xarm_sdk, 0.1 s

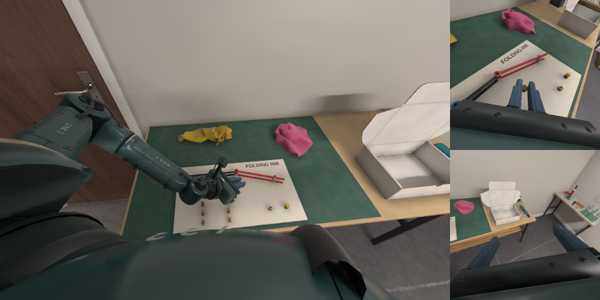R 214 -577 568, 87 -11 -48, 12 -89 43, 110. L 431 122 82, 70 -41 -58, -50 -87 0, 12. Base. Head 24 48. Camera 101 32 634, 61 27 -75, 41 -91 0
right.set_servo_cartesian([213.7, -577.1, 567.7, 138.1, -50.0, 42.4])
right.set_gripper_position(850)
left.set_servo_cartesian([430.9, 121.7, 81.8, 179.9, -54.4, -30.0])
left.set_gripper_position(95)
base.move(0.0, 0.0, 0.0)
head.move(24.1, 48.3)

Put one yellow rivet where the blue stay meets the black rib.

right.set_servo_cartesian([213.8, -577.3, 567.5, 138.1, -50.0, 42.3])
left.set_servo_cartesian([438.5, 175.9, 81.7, 180.3, -54.6, -23.6])
left.set_gripper_position(0)
